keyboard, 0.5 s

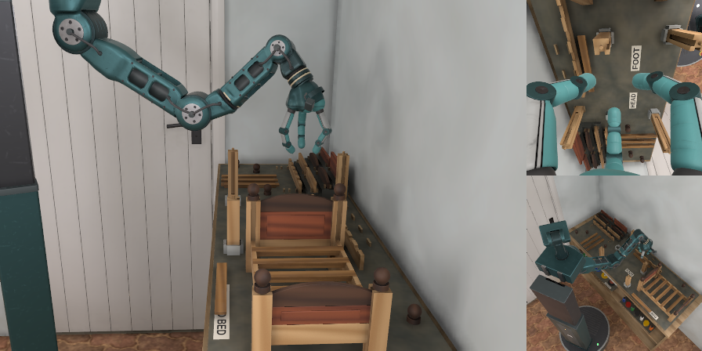R 106 295 1192, 0 100 0, -88 0 48, 52, tips 0 -34 152, 29 17 152, -30 17 152. Base. Camera 580, 1 30 95, 100 -2 0

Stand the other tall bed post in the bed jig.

B 93 11 14.3
